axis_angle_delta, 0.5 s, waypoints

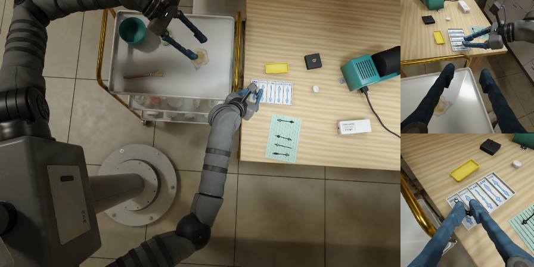R 706 218 47, 65 39 -65, 64 -75 19, 9. L 522 378 179, 61 -57 -55, -65 -76 7, 51. Camera 436 -2 1004, 3 12 -99, 97 -24 0

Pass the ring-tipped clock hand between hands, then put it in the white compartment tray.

right position: 0.0 0.0 -1.4; rotation: -0.02 -0.16 0.99 0.4; gripper: 0.8
left position: -0.1 0.0 0.0
